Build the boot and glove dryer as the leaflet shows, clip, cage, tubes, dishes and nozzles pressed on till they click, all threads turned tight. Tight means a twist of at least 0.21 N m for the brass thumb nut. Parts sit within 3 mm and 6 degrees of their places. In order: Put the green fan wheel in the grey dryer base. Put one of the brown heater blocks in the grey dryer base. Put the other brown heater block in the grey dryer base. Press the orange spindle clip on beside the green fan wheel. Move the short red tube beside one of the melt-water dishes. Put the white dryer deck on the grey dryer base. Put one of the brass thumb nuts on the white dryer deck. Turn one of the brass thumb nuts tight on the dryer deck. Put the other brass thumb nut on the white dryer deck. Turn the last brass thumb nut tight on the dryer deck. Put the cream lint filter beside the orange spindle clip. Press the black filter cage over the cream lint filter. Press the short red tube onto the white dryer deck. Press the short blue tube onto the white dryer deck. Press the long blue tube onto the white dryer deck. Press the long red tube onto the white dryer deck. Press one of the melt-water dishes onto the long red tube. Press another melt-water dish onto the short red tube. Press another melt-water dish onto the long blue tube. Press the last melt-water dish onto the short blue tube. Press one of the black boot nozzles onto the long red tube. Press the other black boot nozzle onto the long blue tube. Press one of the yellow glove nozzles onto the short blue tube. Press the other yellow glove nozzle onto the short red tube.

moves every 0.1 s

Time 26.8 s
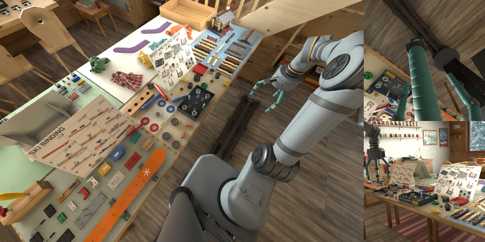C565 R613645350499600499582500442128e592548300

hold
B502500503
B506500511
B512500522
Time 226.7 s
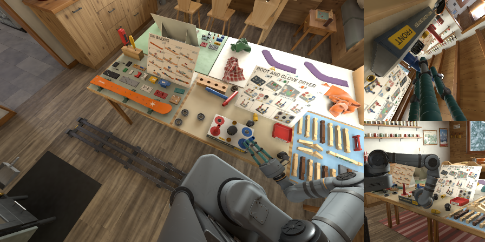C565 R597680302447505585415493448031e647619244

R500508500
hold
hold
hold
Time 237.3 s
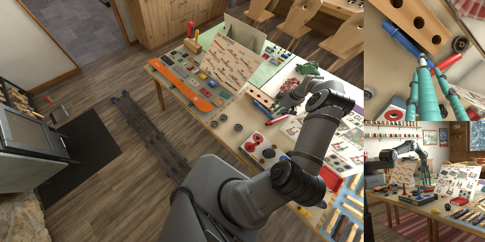C565 R659691360506600506581492558053e626592309

hold
hold
hold
R499509502
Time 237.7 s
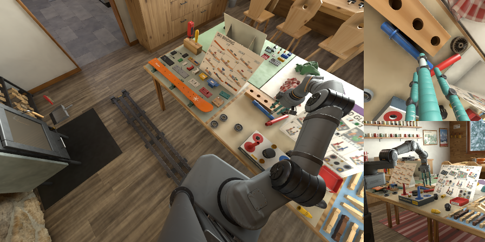C565 R659691360507600507581491557053e626592309

R497518503499499500500
R498523503
R501523502
R502520501
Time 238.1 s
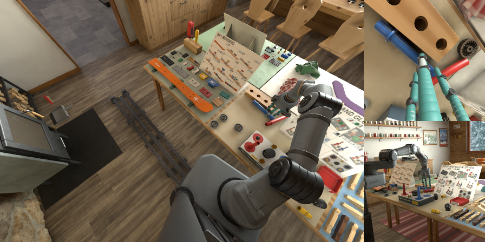C565 R658701361506600506581492558053e626599312

R502516500500500500467
R501509501
hold
hold
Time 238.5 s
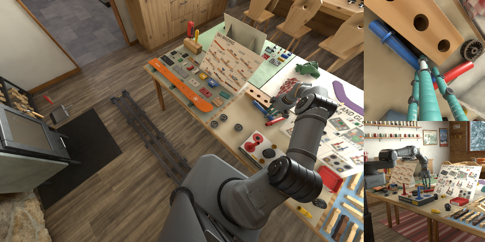C565 R659704361506600506581492558039e626603313

R500499500
hold
hold
hold
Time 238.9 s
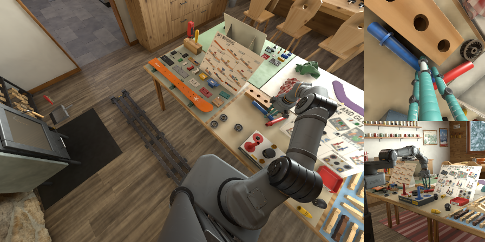C565 R659704362506600506581492558037e626603313

R500498500
R500488499
R500476497499500500500
R499466487494502499500
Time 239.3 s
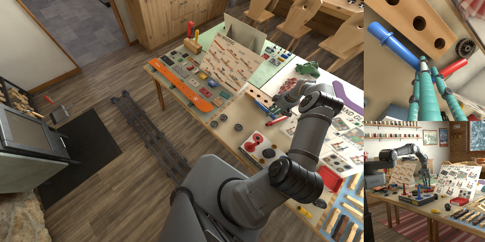C565 R659697360507600504581492558036e626599312

R498462476487503498500
R497466464480505496500
R497472455476506494500
R497474451474507492500
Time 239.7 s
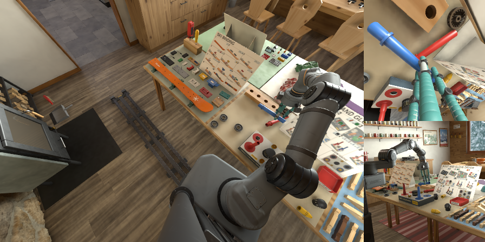C565 R658682344514596476585501553036e622589314

R497474450473507492500
R497474450473506491500
R497474450472506491500
R497473451473506490500
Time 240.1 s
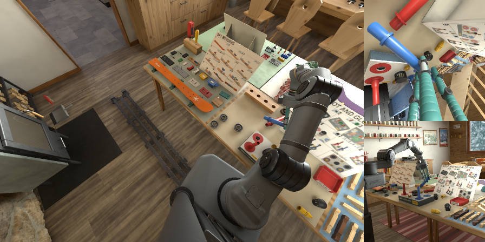C565 R658671322522577440590508543036e617588319

R496473451473506490500
R496473451473505489500
R497473452474505489500
R497472452474504489500
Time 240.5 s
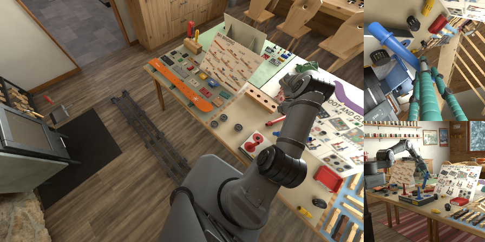C565 R657658301527546415594507534036e614589322

R497472452474504489500
R496473453474503488500
R496478457475502489500
R497495466480502491500
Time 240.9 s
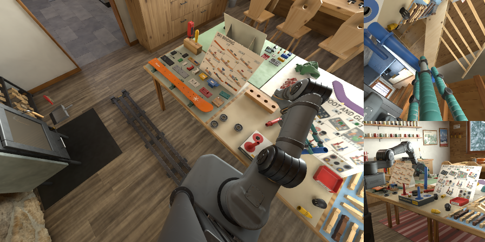C565 R656648282529508405596502529036e616593322

R498512477487501494500
R499520488493500497500
R500520496
R500513499
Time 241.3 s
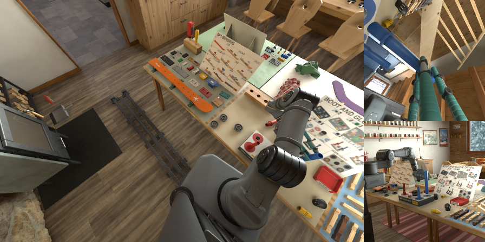C565 R655656277528497404596501528036e619606323

hold
hold
hold
R501505503
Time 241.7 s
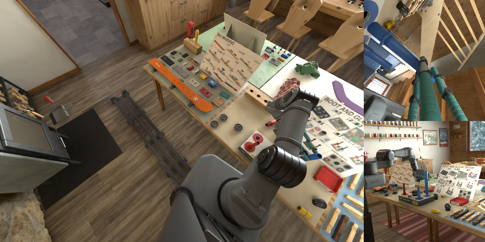C565 R655657278528498404596501528036e619606323

R501510504
R501508503
R501504501
R500504500
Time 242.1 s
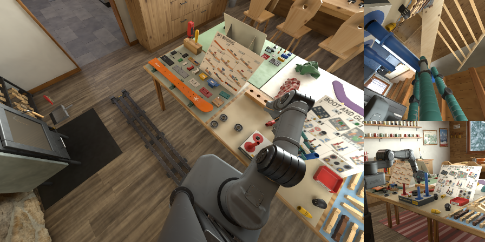C565 R656660279528498404596501528036e619610323

R500506500
R500504500
hold
hold
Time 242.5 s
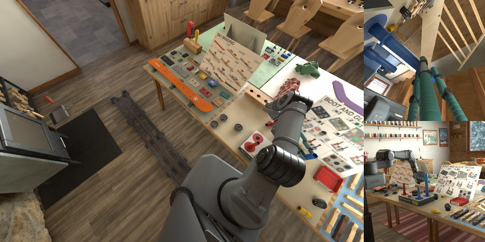C565 R656661279528498404596501528036e619612323

R500506500
R500511500
R500508500
hold
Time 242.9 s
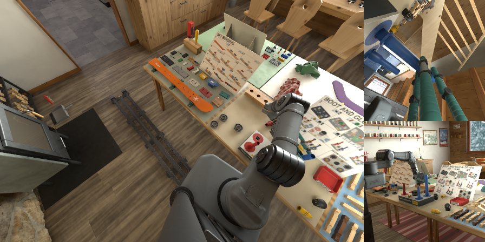C565 R656664278528498404596501528036e619615323

hold
hold
R500506500
R500511500
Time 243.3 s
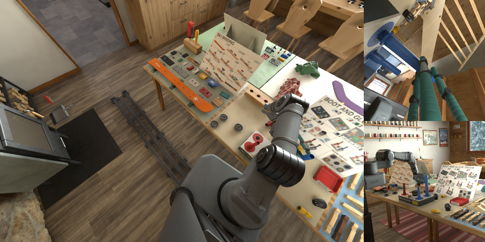C565 R656666278528498404596501528036e619616323

R501511501
R501509501
R500507500501499500500
hold
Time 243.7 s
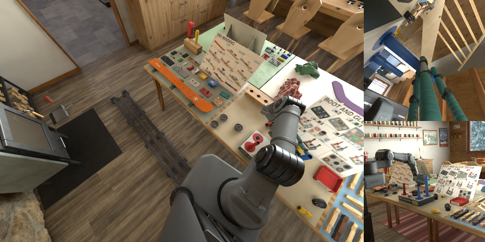C565 R656667279529497404596500529036e619619323

R501507501
hold
hold
R501502501
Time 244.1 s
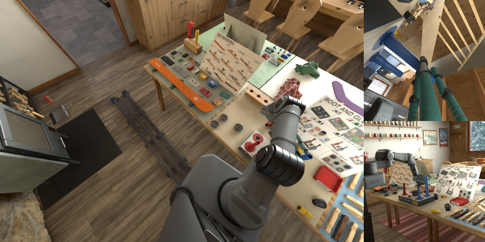C565 R656667279529497404596500529036e619619323

R501499500
R501498501
hold
hold
R500499501
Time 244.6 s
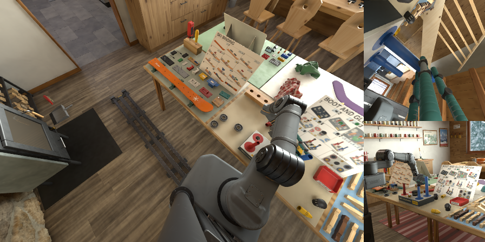C565 R656667278529498404596501529036e618618323

R500500501501500500518
hold
hold
R500501500500500500500
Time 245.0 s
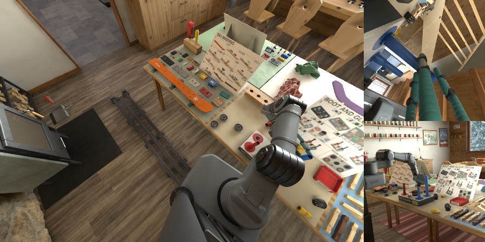C565 R656667279529498404596500529054e618618323

hold
hold
R500500502
R497500512
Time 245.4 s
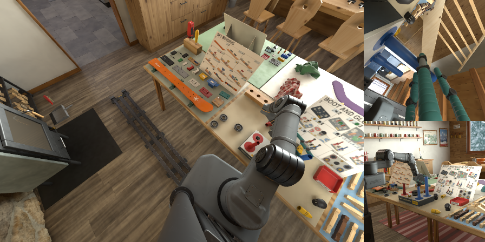C565 R656667280528498404596500528054e618619323

R494501523501500499494
R493501531505500494500
R495501533509500488500
R500502526514501483500
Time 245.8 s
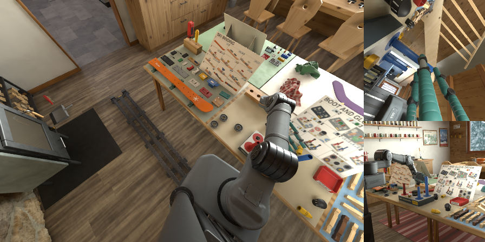C565 R653668293528505404595485527048e612622327

R504502519518502479500
R506502516519503477500e504488496
R506502515519504477500
R506502514519505478500
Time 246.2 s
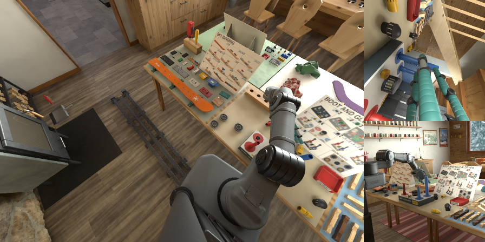C565 R655668300528523407584447512048e613618326

R505502515519507478500
R505502515520508479500
R506501515520509479500
R506501514519511480500e506498490
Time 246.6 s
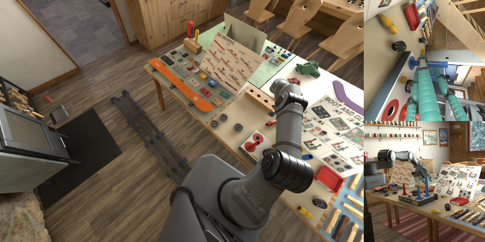C565 R657669307527541413562424483048e615613323

R506502515519512480500
R506502516519513480500
R505502516518514481500
R505502515518515482500
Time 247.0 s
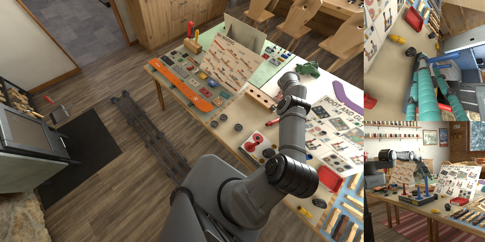C565 R660670314524558422530419450048e617614320

R505502515518516483500e506497494
R506502515518517484500e507493496
R506501516518518484500e506493494
R506501516518519485500e507494493
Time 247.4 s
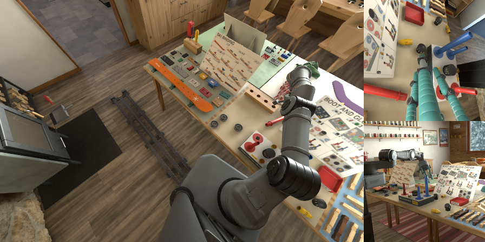C565 R662671321521572434494434426048e620613317

R506502516518519486500e507492492
R506502516517520487500e507492492
R505500516517522488500e507491492
R505501516517523489500e508492492
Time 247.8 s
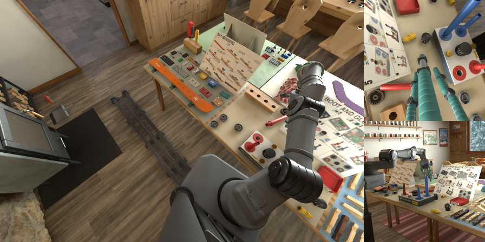C565 R664671328516584448457459420048e623609315

R506501516517523489500e507492489
R506501516517523491500e509494490
R505501516517524492500e509494490
R506501517516525493500e508492490
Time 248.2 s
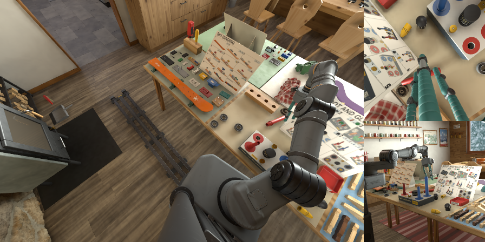C565 R666671335512593465426485435048e627605311

R505501517516525494500e508494489
R506500517515525496500e508495489
R506501516515526497500e509497490
R505501516515526498500e509496488
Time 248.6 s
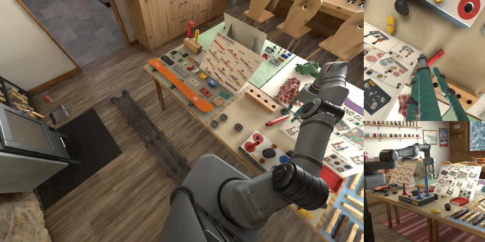C565 R669672343507598482405501468048e630603307

R505502516515526499500e508496485
R505507516514527500500e508503488
R505514516513525502500e508508488
R504529511510517502500
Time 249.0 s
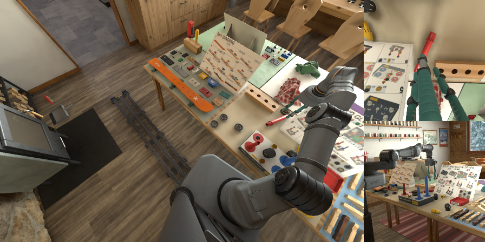C565 R671677349503600499400503506048e634604303

R503540506506509501500e504520493
R501537502502504500500
R500526501
R500514501
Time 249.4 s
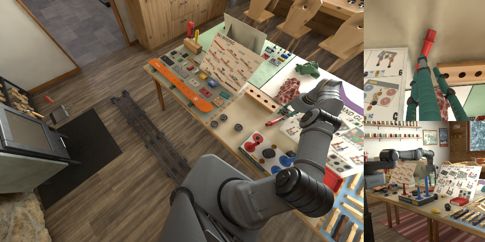C565 R671691350502600502401502513048e634612301

hold
R500501499
hold
hold
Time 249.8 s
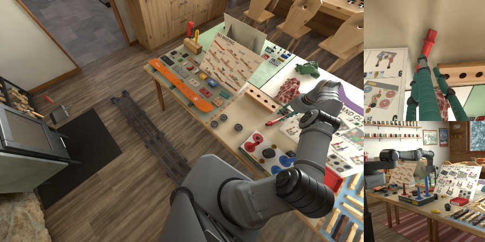C565 R671691350503600502401502512048e634613301

R500507500495500498505
R500514500490499496500
R499520501491499497500
R500523500
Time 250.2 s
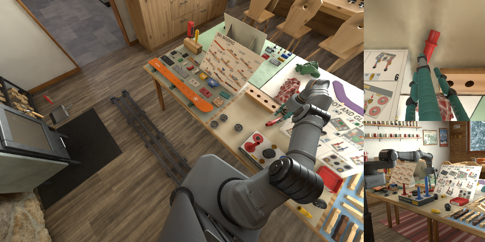C565 R671698350506599492401507511053e632615308

R502521497
R503516497500500499467
R502509501
R500503502
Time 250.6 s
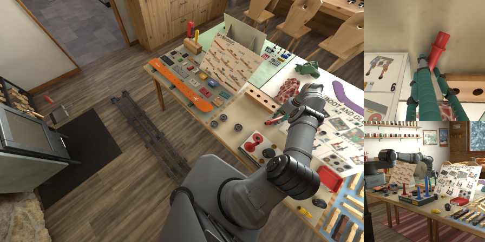C565 R671704350507599491401507511045e631620310

hold
hold
hold
hold
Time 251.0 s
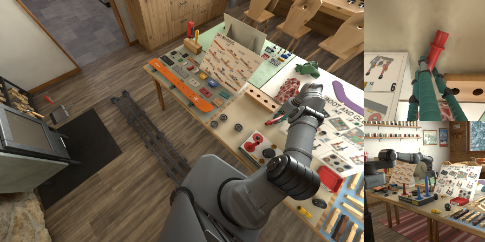C565 R671704350507599491401508511037e631620310

hold
R500498500
R500487500
R499475499500497500500
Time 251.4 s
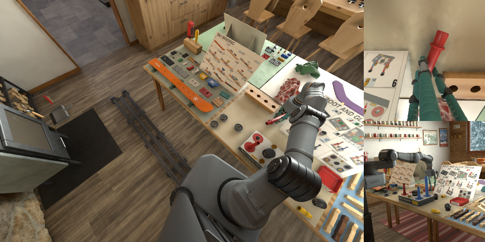C565 R672700350507599492401508510036e631618309

R496470496498488498500
R493471493497479497500
R491480493495473496500
R490489493494471496500e487488488
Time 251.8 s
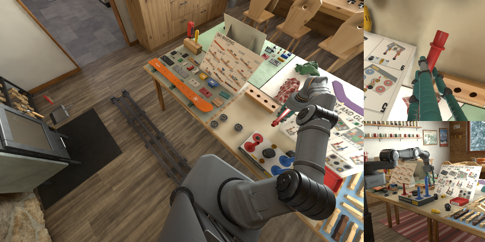C565 R669690347516598491404514476036e629608304

R490493494493471496500e486491490
R491494493492471495500e485491491
R491494493491471495500
R491494493490472496500
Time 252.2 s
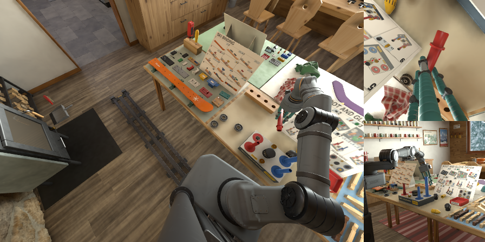C565 R665687344529595489426515435036e622604299

R491494493489472496500
R491494493489473496500
R491494493488473496500
R491494493487473496500
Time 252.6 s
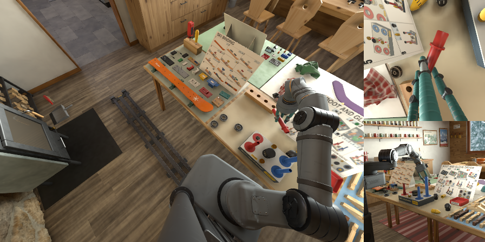C565 R661684341540591488461504408036e615599297

R491494494486473496500
R491494493485474496500
R491493493485475496500
R491493493484475496500
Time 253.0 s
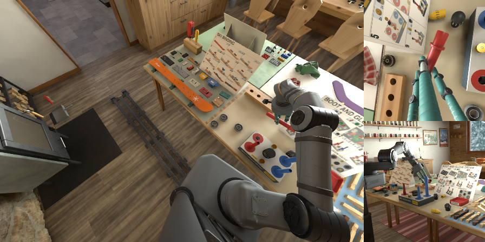C565 R657681338551585487501484401036e608594295

R491494493483475496500
R491494493482476496500e486494501
R491494493481477497500e487496501
R491494493480477497500
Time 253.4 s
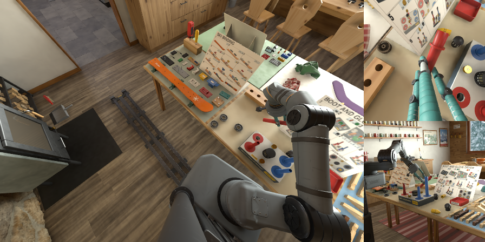C565 R653678335561578486535457417036e602591295

R491494493480478496500
R491494493480478496500
R491494493479479497500
R490494493478480497500
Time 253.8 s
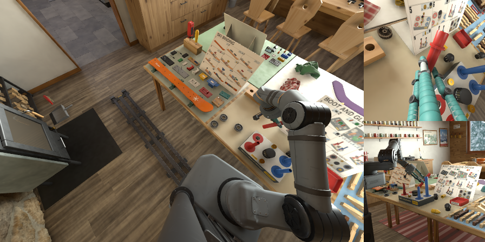C565 R649676332570570485556433450036e596588296

R491494493477481496500
R491494494477481496500
R491493493476482497500
R491493493475483497500
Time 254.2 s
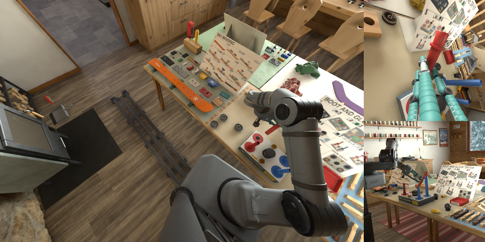C565 R645673328579560484560420496036e590586299

R491494493475483497500
R490494493475484497500
R490494493474485497500
R491494493473486497500
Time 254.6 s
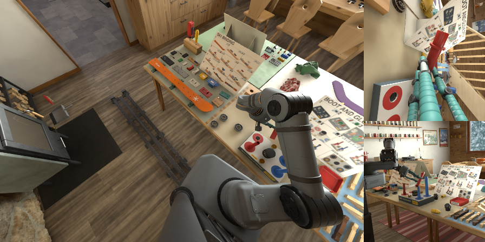C565 R641670325585549483551425541036e584585303

R491494493473486497500
R491494493473487497500
R490493493473488497500e485506509
R490493493472489497500
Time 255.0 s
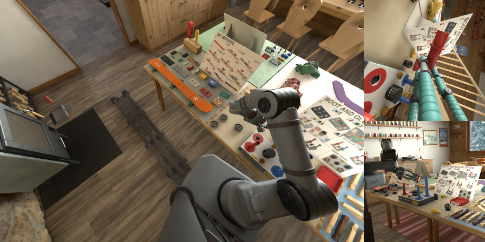C565 R637667322591538483536449578036e578586307

R491494493472489497500
R491494493471490497500
R490494493471491497500
R490494493471492498500
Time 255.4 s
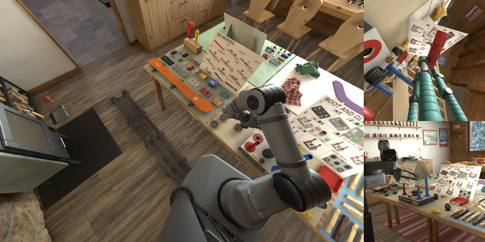C565 R633664319595526483521488597036e570588312

R491493493471493498500
R491493493470494497500
R491494493470495497500
R490494494470496497500
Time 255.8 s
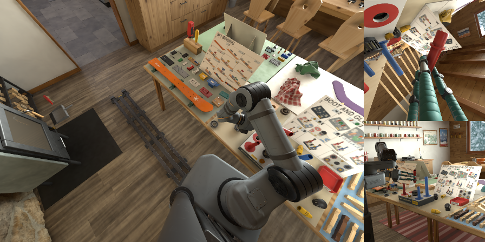C565 R629661316597514482512532594036e563592317

R490493493470497497500e484511509
R490493493470497497500e483512507
R491495493470498498500e484513508
R491498493470499498500
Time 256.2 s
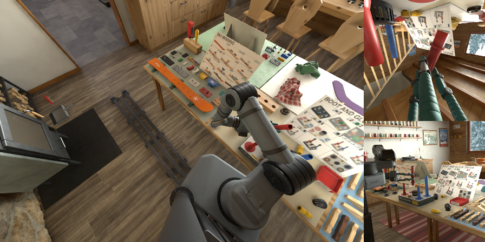C565 R625658313598502483511571570036e555597321

R491508494473500497500
R492519495478500498500
R496524497487501499500
R499523499
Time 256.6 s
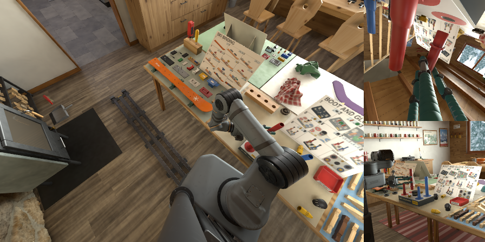C565 R622666311598493482515587548036e549610325

R501514500500500501500
hold
R500500500
hold
